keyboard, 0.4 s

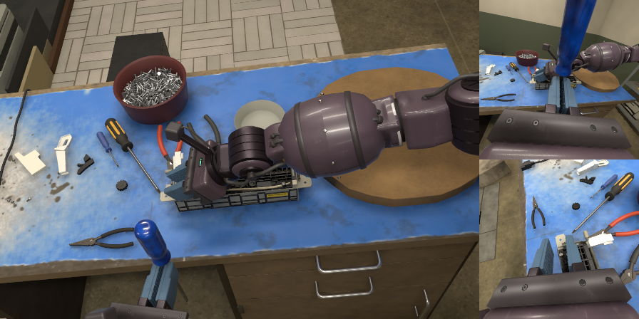R -197 713 473, -83 56 6, 6 -1 100, 24. L -162 566 239, 16 1 99, 99 0 -16, 4. Camera 801, -9 80 59, 99 11 0

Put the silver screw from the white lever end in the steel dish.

R> f9 w1 x9 L> x4
